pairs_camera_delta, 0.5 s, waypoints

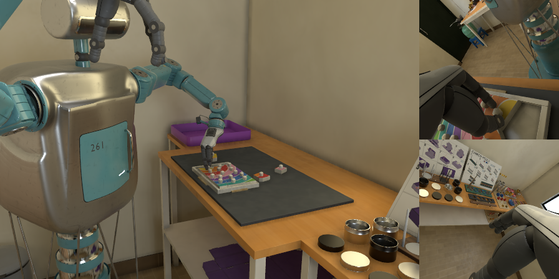R -125 -125 544, 0 96 26, 91 11 -40, 96, tips 15 -12 123, 21 106 124, 4 106 125. L -6 94 1356, 0 97 25, 27 -24 93, 9, tips 16 -29 124, 17 -60 126, 6 -45 63. Base. Camera 496, 0 -97 -26

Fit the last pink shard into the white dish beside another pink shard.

L: position x=+5 y=-29 z=-7 rotation rx=+0.1 ry=-9.0 rz=-2.3 grip=+7 thumb thumb_x=-1 thumb_y=+5 thumb_z=+0 index index_x=-1 index_y=-9 index_z=-1 middle middle_x=+0 middle_y=+3 middle_z=+8
